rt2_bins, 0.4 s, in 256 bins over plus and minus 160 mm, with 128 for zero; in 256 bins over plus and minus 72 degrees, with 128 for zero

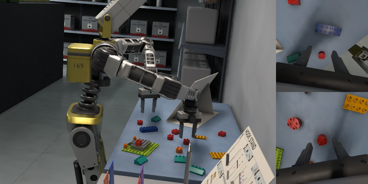R 474 -54 46, 0 0 -100, 98 20 0, 55. L 292 158 102, 0 0 -100, -94 -34 0, 55. Base. Camera 90 -1806 675, 7 97 -23, 100 -5 7

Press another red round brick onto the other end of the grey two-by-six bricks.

0 128 128 109 128 128 129 127 128 128 128 128 128 128 127 128 128 128
